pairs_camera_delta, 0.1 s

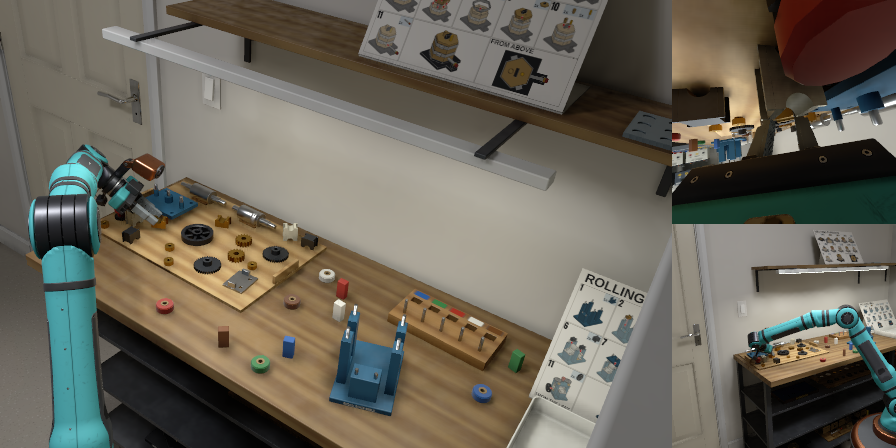R -504 -20 1770, 71 62 34, 6 -53 85, 27. Base. Camera 1014, 9 -84 -53

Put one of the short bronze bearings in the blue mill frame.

position x=+25 y=-24 z=-33 rotation rx=+0.0 ry=-0.8 rz=-0.5 grip=-27 | base forward=+0 left=+0 turn_left=+0.0
